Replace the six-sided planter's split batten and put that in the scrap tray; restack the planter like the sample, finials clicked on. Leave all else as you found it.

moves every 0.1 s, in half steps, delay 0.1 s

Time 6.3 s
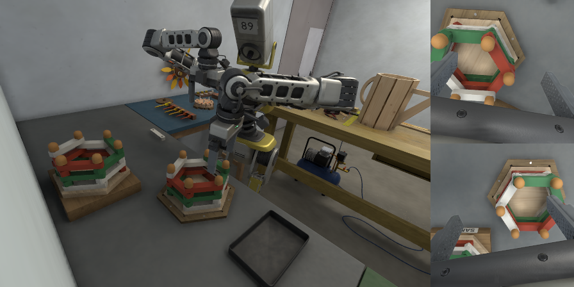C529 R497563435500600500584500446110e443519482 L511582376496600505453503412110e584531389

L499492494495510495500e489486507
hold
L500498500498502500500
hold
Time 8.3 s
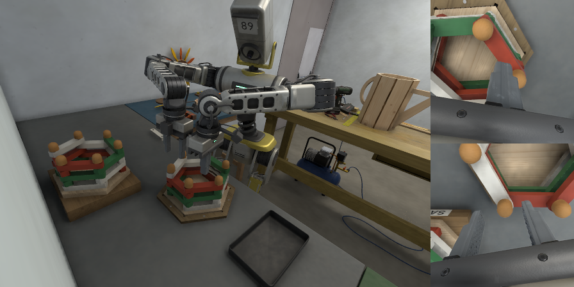C529 R474596399500600501584500446050e448541466 L500598382500600500446500416000e572534390

R496504493
hold
hold
hold
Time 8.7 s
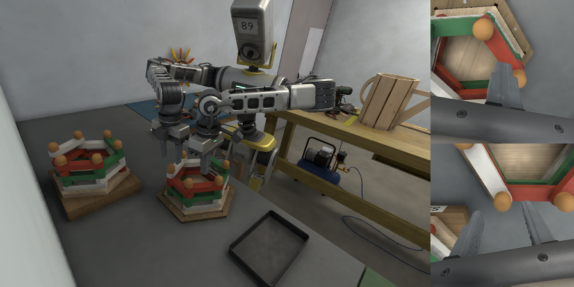C529 R472598396500600500584500446050e449542465 L501598382500600500446500416000e572534390

hold
R500510500 L500520498
R500522500e501500498 L500540498
R500538498e501512496 L500548498
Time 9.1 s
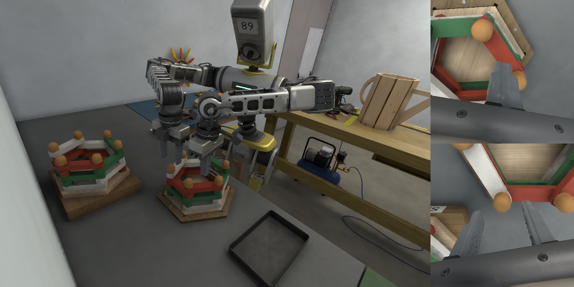C529 R473599396500600500584500446050e449542465 L501600382500600500446500416000e572535390

R500546498e499522496 L500544500
R500542500 L500538500
R500528500 L500530500
L500522500
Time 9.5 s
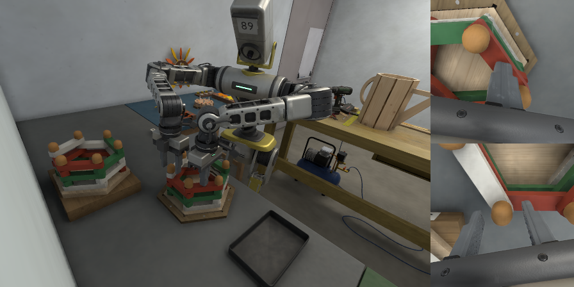C529 R472608396500600500584500446050e449546464 L501609381500600500446500416000e571540389

R500504500 L500526500
L500526500501498498500
R497502497502500500460
R497502497502500500460
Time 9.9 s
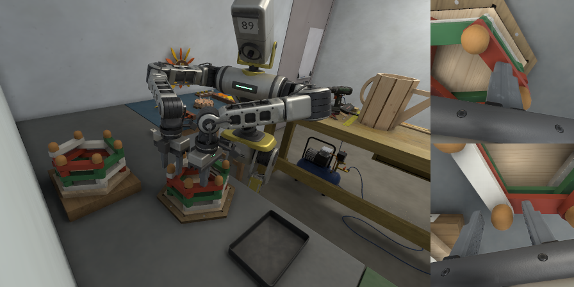C529 R473608397500600500584500446050e449546464 L501609381500600500446500416000e570540389

R500502498500500500460
R500502498500500500490
R500502498500500500490
R500502498500500500490
hold
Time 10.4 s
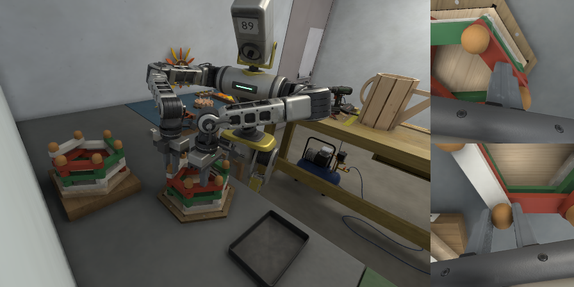C529 R473608396500600500584500446025e449546464 L501609381500600500446500416000e570540389

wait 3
R500494498
R500488498
R500480498
R500478498
R499474496
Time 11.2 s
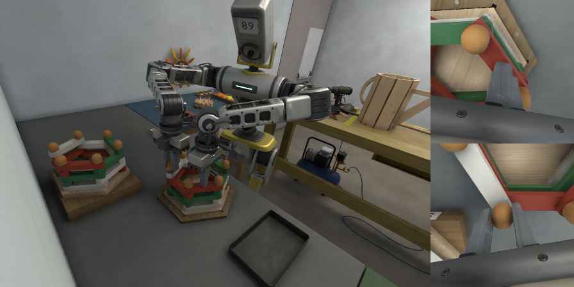C529 R473605397500600500584500446025e449545464 L500609381500600500446500416000e570540389

R496470499
R484480512 L500516502
R470498528 L500504502
R455524545 L500484500
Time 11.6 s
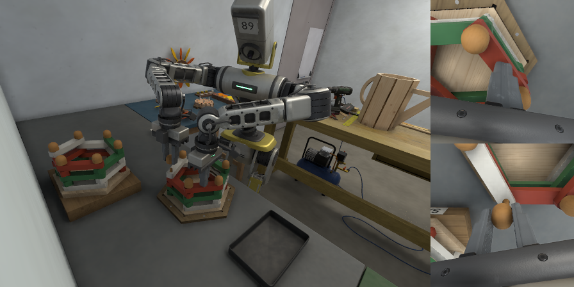C529 R472600398500600500584500446025e448542466 L500609381500600500446500416000e570540389

R444544560 L503460503500500500500
R442558567 L509436514e515460505
R442562567 L521432530500500500540
R443564565 L539456554500500500540
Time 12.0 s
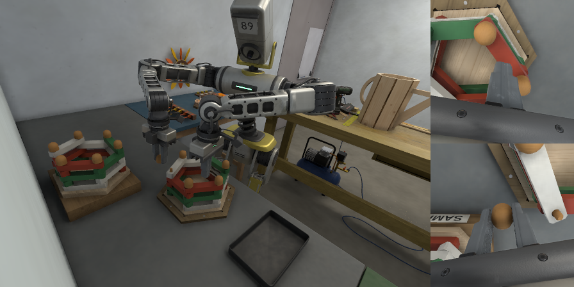C529 R459610411500600500584500446025e437546477 L502600384500600500446500416000e572536390

R444568560 L555486576500500500540
R456578549 L561504584502500500519e551482498
R467584536e487530526 L558508581e543484500
R482570519 L546508563e531490501
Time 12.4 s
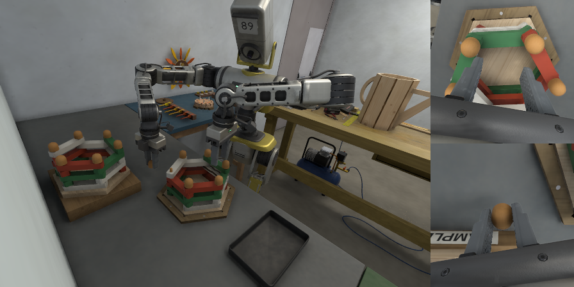C529 R448626423500600500584500446025e429552490 L513596400500600500446500416050e583530390

R493550506 L530508542
R500534500 L515506521
R502522500500500500525
hold
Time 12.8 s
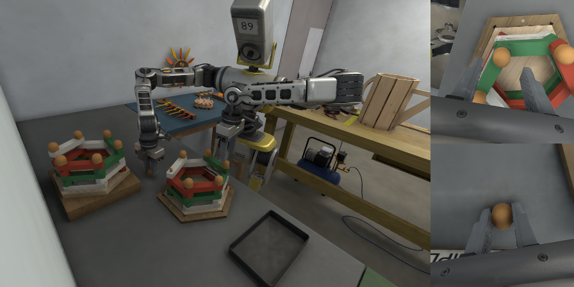C529 R447636425500600500584500446025e429557491 L519598407500600500446500416050e587529390

R500504500 L500500500
hold
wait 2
R500488500 L500510500
R500476500 L500522500
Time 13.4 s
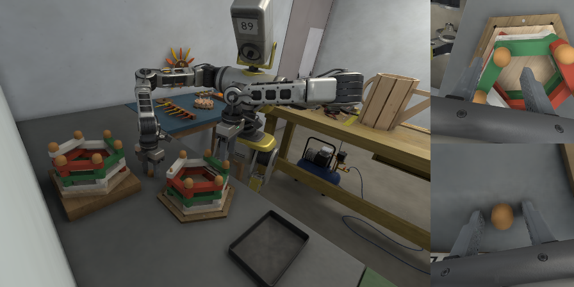C529 R447637425500600500584500446050e429558490 L519597407500600501446501416050e587529390

R500462498 L500538500
R500450500 L500548500
R502430500500496500500 L500542500
R506416501500494500460 L500528500
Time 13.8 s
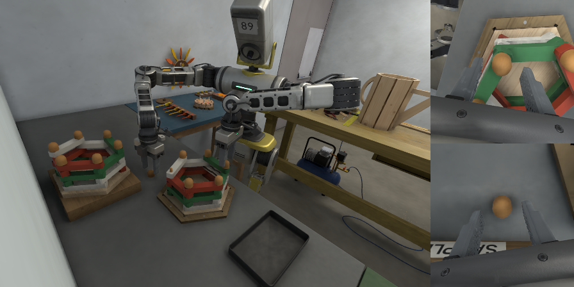C529 R447629425500600500584500446050e429554492 L519605407500600501446501416050e586533389

R516406498500492500460 L500514500498500500500
R528406498502490500467 L500504500498500500460
R545412498502488500500e510454489 L500500500500500500460
R559422497500488500500 L500500500500500500460
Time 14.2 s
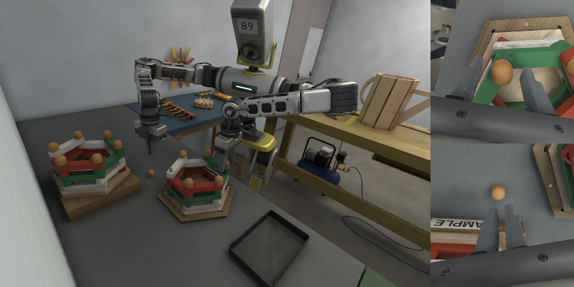C529 R450610424500600500587500451000e429546493 L519609407500600500446500416048e585534388

R575438495500488500500 L500500500500500500474
R589456494502486500500
R595472494502488500500
R598488496500488500500
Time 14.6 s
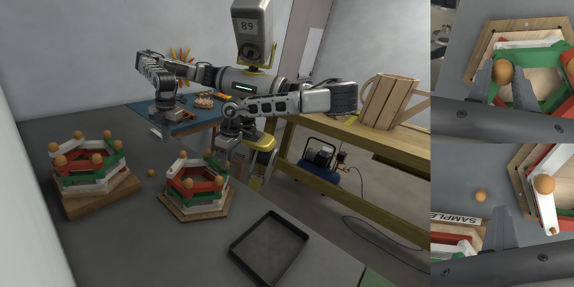C529 R466596423500600500592500460000e432538487 L519609407500600500446500416026e585534388

R595512494500488500500
R585536494500490498500e532504451
R561564496500494498500
R534580498500496500500
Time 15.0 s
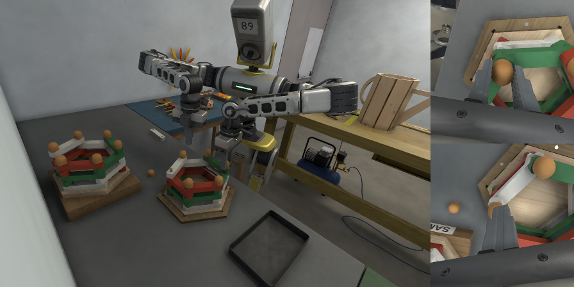C529 R486598422500600500595500468000e439537476 L519609407500600500446500416026e585534388

R516570500
R504548499
R500532500
R500526500
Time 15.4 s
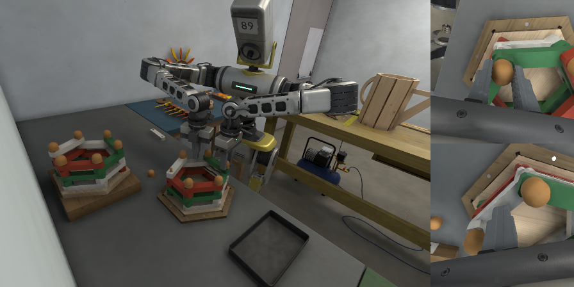C529 R491612422499600501595501469000e441544472 L519609407500600500446500416026e585534388

R500522500
R498526500
hold
hold
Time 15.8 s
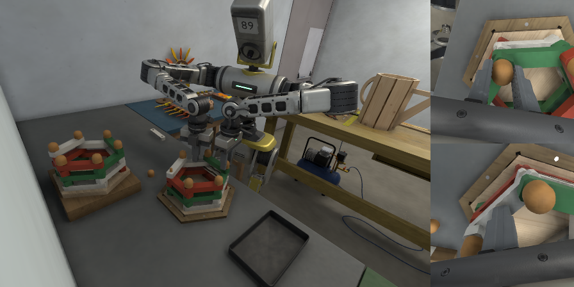C529 R491614422500600500595500469000e441545472 L519609407500600499446500416026e585534388

L500492500
L500486500
L500480498
L500478498
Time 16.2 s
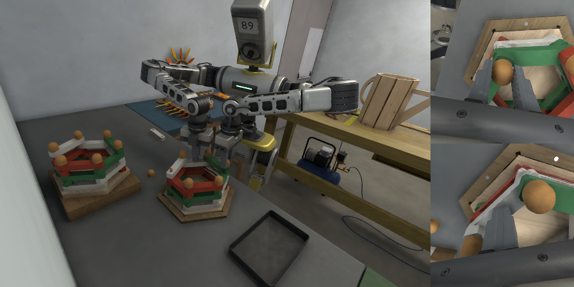C529 R491614422500600500595500469000e441545472 L519607407500600499446500416026e586534388

L500472498
L501470496e508480506
R498516500 L505476485
R498504500 L512492471
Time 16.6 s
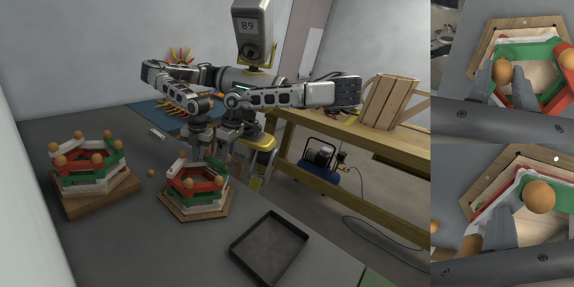C529 R491614422500600500595500469000e441546472 L519601408500600500446500416026e587531389

R498484500 L522522456
R496458501500500500500 L532552443
R489428496 L537568438
R478414493500500500540e496454517 L538572436e533536492
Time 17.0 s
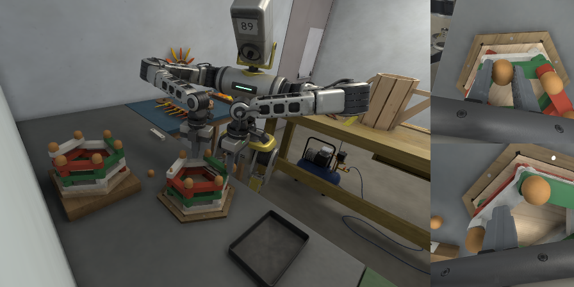C529 R491608422500600500595500469000e441544473 L525607397501600500446501416026e593534388

R456428490500500500540 L536572436e530534495
R443454487500500500535 L534572436e526536496
R454490488 L531576441e518540496
R476516493 L529574450e514536497
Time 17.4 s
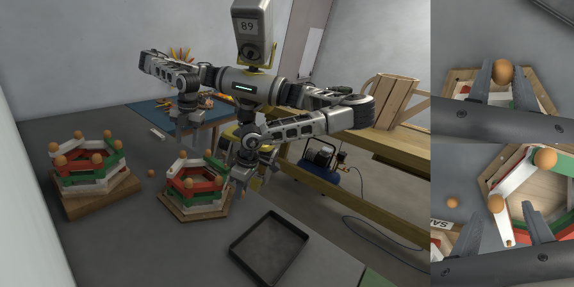C529 R483595420500600500595500469050e439537477 L532621385500600500446501416026e599542387

R491520498 L517562469e503530497
L506546488e493520497
L500530500e491514498
L499520502500500500525e496508499
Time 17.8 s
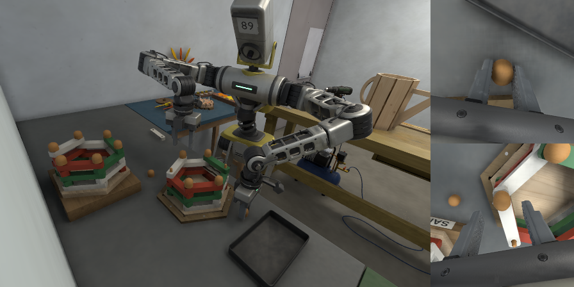C529 R479598419500600500595500469050e438538478 L536636378501600500446501416026e600549386

L500510500
L500504500
hold
hold
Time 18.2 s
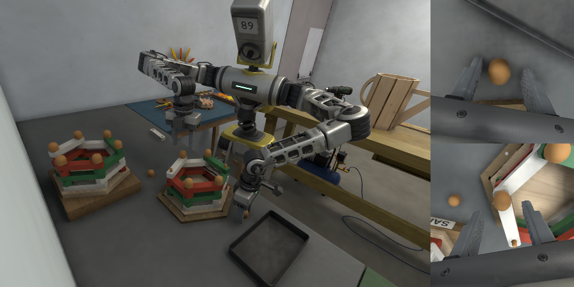C529 R479597419500600500595500469050e438538478 L536637378501600500446500416051e599550386

hold
R500510500 L500490500
R500522500 L500478500
R500538502 L500462500
R500548502 L500448500
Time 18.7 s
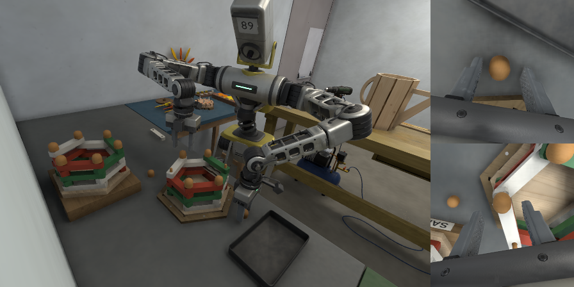C529 R479600419500600500595500469050e438539478 L536635378501600500446501416051e600549386

R500542500 L496430501500504500500
R500528500 L492416500500506500460e508460506
R500514500 L481408505500508500460e497456507
R500504502500500500460 L469408507500508500461e483456506
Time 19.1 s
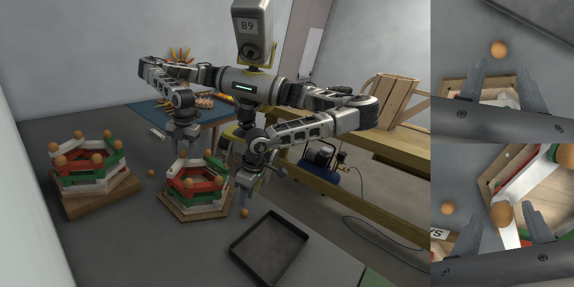C529 R479608419500600500595500469050e437543477 L535618378500600500444500417024e603543387

R500500500500500500460 L450416507500510500500
R500500500500500500467 L437426511500510500500
L423440514500510500500
L413454514500512500500
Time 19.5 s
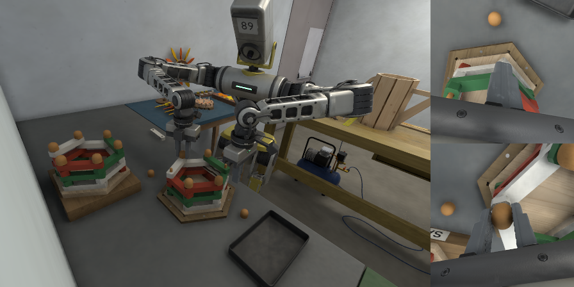C529 R479609419500600500595500469025e437544477 L523600380500600500438500422000e595535388

L405472516500512500500
L403482516500510500500e403492516
L401488517500510500500e403496523
L401494517500510500500e406506528
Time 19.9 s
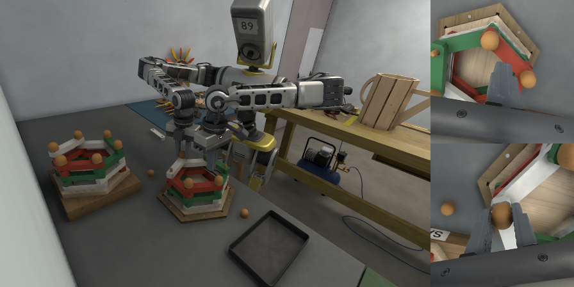C529 R479609419500600500595500469025e437544477 L505595383501600500432500427000e576532390

L407516516500508500500e408522530
L417540515500508502500e419534529
L443566509499506502500
L468582503
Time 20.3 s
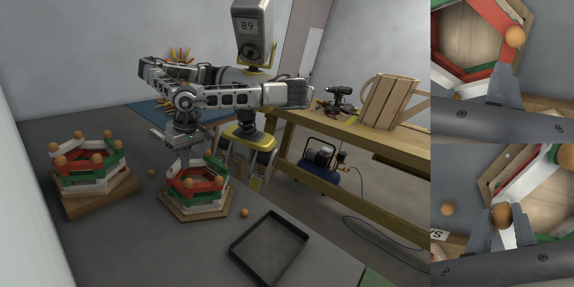C529 R479609419500600500595500469025e437544477 L483599387500600501427501432000e556536396

L485570499
L496548499
L500532500
L502528500500502500500
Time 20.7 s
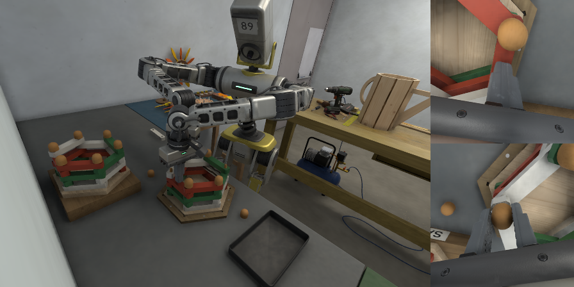C529 R479609419500600500595500469025e437544477 L480613387500600500426500432000e551545398

L502524500
L502526500
hold
L502528500
hold
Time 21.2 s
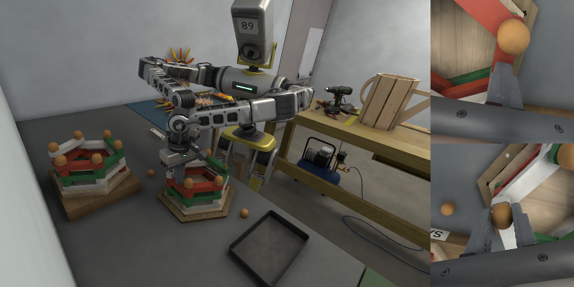C529 R479609419500600500595500469025e437544477 L480614388500600500426500433000e551546398

hold
R500492500
R500486500
R500480498
R500480498
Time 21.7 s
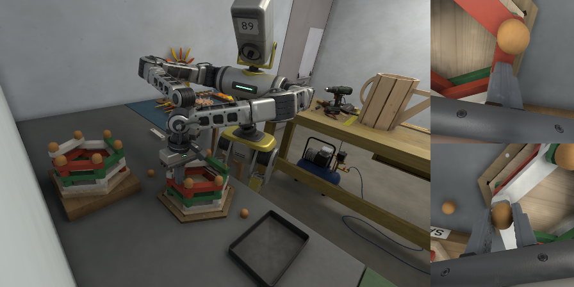C529 R479607419500600500595500469025e437543477 L480614388500600500426500433000e550547398

R498472499
R496468499 L502526500
R488478511 L502516500e498500500
R479494525 L502504500e500494500
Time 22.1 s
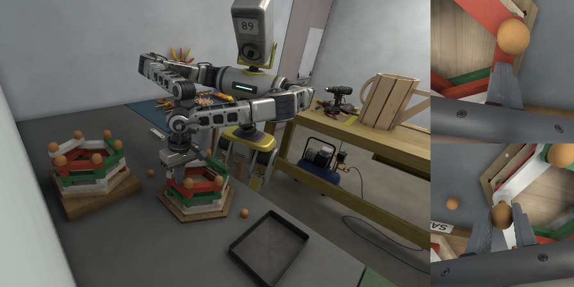C529 R480601420500600500595500469025e437541478 L480614388500600500426500433000e550547398

R469518542 L502484500e502486500
R462542558 L502460500
R458558567 L505434495
R458562565 L511424487500500500540
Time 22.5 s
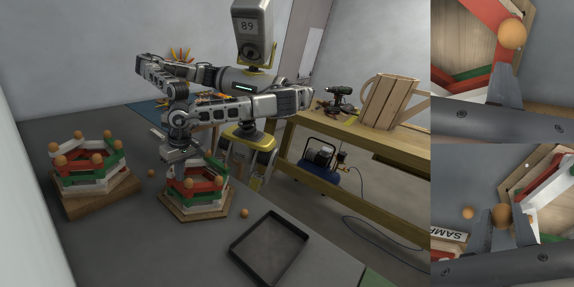C529 R472606430500600500595500469025e432542487 L481608387500600500426500433000e551544398

R462572556e476526555 L525440474500500500540
R470580546 L536464463500498500540
R479586534 L535486465
R487586522 L525500474
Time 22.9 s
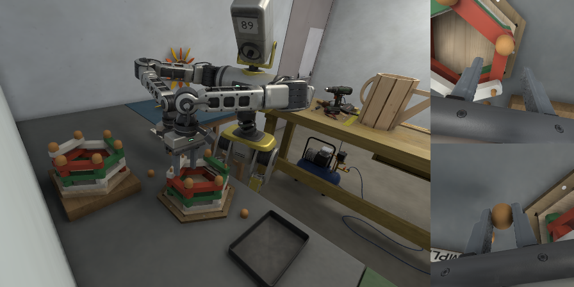C529 R465622442500600500595500469025e426548499 L487597381500600500426500432049e556537396

R494566510 L511504487
R499544502
R500530500
R500520500500500500525
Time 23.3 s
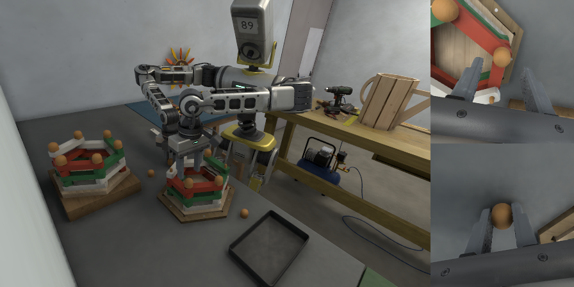C529 R464635444500600500595500469025e426555500 L489597379500600500426500432049e559538394

R500510498
hold
hold
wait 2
R500490500 L500510500
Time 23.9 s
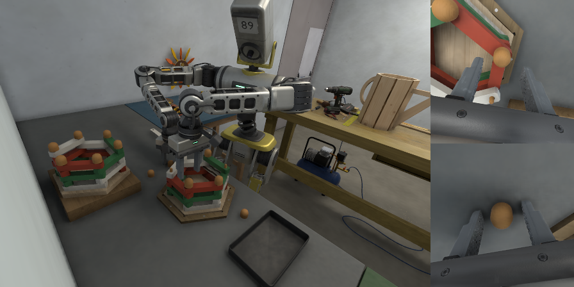C529 R463637444500600500595500469050e426557500 L489598379500600500426500432049e559538394

R500476500 L500522500e500506500
R500462500 L502538500e500512498
R500450500 L502546500500502500500e499520496
R503430493 L500542500e501518498
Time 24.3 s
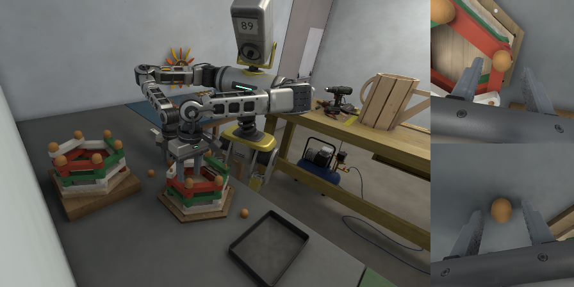C529 R464633444500600500595500469050e426555501 L489602379500600500426500432049e559539394

R505412485500500500460 L500528498
R513410466500500500460e509456477 L500514500
R518418446500500500467e520456452 L500504500500500500460
R525436424 L500500500500500500460
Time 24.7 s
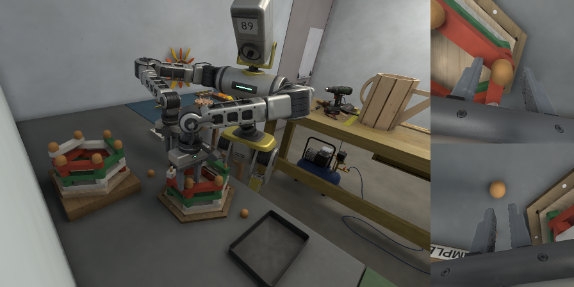C529 R465615440500600500595500469010e426547499 L489609379500600500426500433049e558542394

R531454413 L500500498500500500460
R535470405 L500500500500500500490
R535478404 L500500500500500500490
R530492417 L500500500500500500490
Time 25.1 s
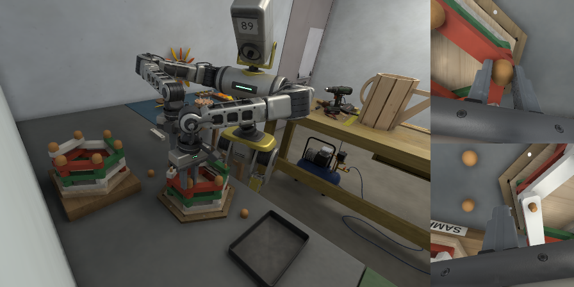C529 R470605425500600500595500469000e434542483 L489609379500600500426500433026e558542394

R522506437
R510522465
R503534487
R500534498
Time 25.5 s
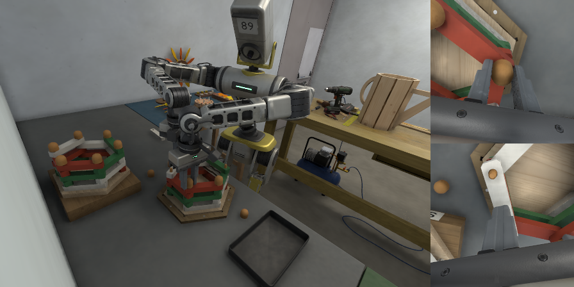C529 R476605408500600500595500469000e442543471 L489609379500600500426500433026e558542394

R498528500
R498524500
R499526502
hold
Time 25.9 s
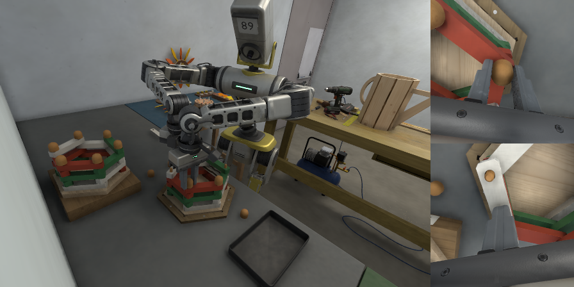C529 R476609408500600499595500469000e442546471 L489609379500600500426500433026e558542394

hold
L500492500
L500486498
L500478498
L500480498
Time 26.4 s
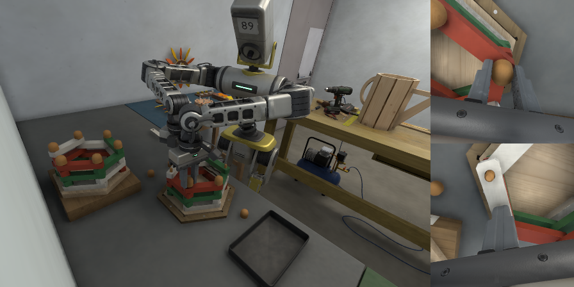C529 R476609408500600499595500469000e442546471 L489607379500600500426500433026e558542394

L500474498
L501470496
R500516502 L516478488
R500504502 L534494478
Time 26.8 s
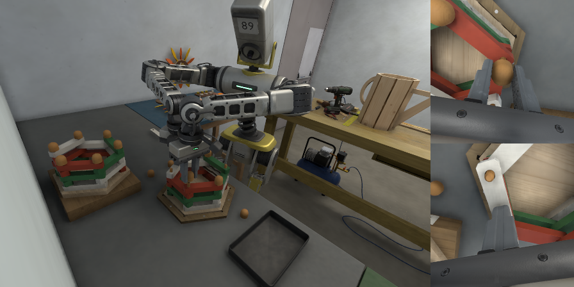C529 R476609408500600499595500469000e442546471 L490601379500600500426500433026e559539394

R500484502 L557520464e555500479
R503462503 L574540456e566506476
R519454512e501466506 L582550456
R541460525500500500540 L580558457
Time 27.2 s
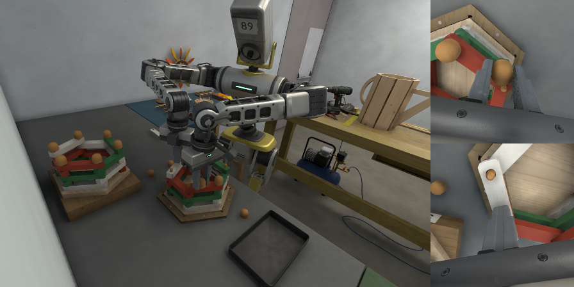C529 R476605408500600500595500469000e442544471 L501604372500600500426500433026e570539390

R563472541500500500540 L572566458
R577482550500500500540 L565574462
R582488553502500500519 L549586472
R578492552502500500500 L531592483e514542497
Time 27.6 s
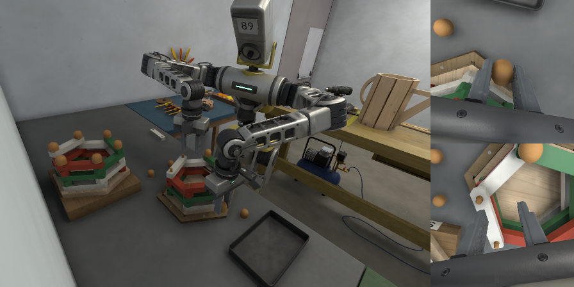C529 R487599414500600499595500469040e443538472 L515616364500600500426500433026e582546386

R559496540 L515576492e502532500
R539498526 L505552497e494522499
R519498512 L500532500
L498522500500500500524
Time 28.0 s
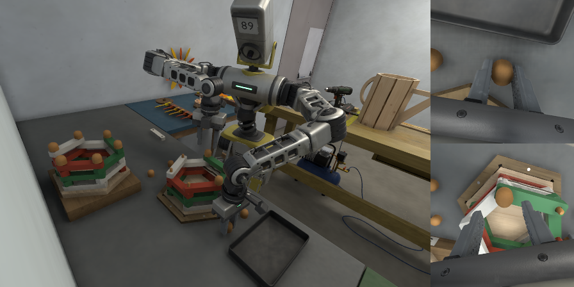C529 R502598424500600500595500469049e446536469 L521635360500600500426500433026e583553386

hold
L500502500
hold
hold
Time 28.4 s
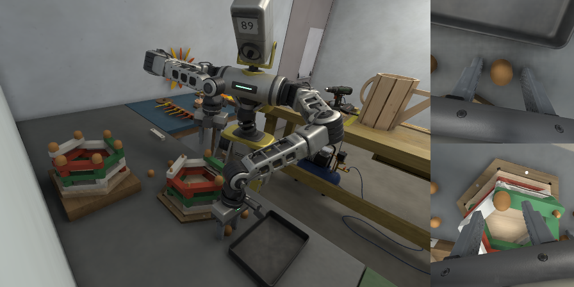C529 R503597425500600500595500469049e446536469 L521637361500600500426500433050e583555386

hold
R500510500 L500490500
R500522500 L500478500
R500538502 L500462500
R500548500 L500448500
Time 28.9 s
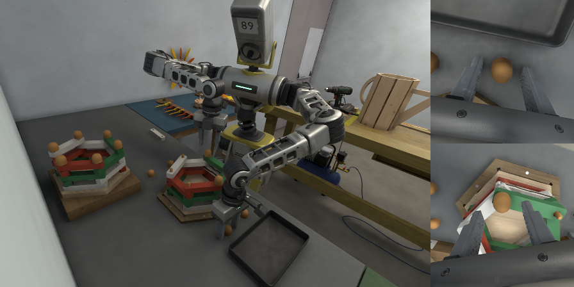C529 R503600425500600500595500469049e446537469 L521635361500600500426500433050e583554386

R500542500 L499430502
R500528500 L498414509500500500460e515454503
R500514502 L496406519500500500460e514446505
R500504500498500500460 L495406532500500500460e514448507
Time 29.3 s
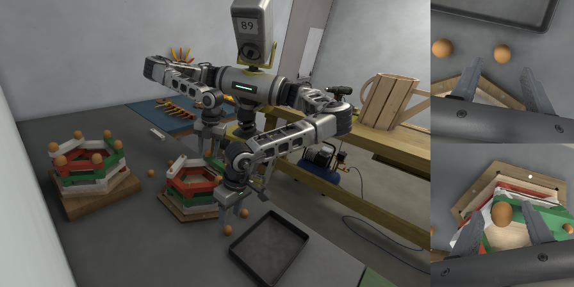C529 R503608425500600500595500469049e446541468 L521620361500600500426500433048e586546386

R500500500500500500460 L493414549502500500483
R498498500500500500468 L490426564
L488442579
L486460590
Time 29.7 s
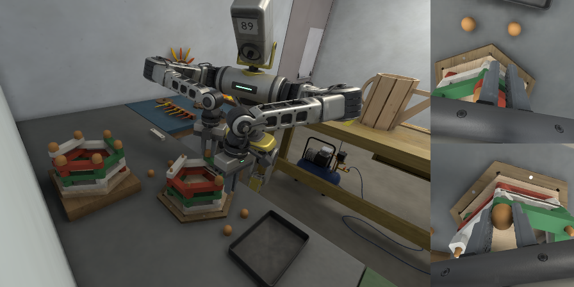C529 R503609425500600500595500470025e446542468 L519602371500600500426500433010e589536387

L485488592e491478506
L486516588e484488504
L491552566e481510498
L495574538e482526494
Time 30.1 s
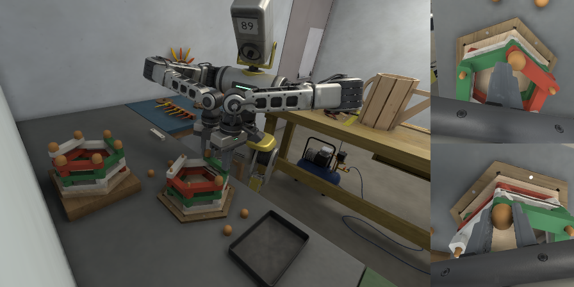C529 R503609425500600500595500470025e446542468 L516598391500600500426500433000e587532389

L498568517
L499548506
L500534500
L500528500
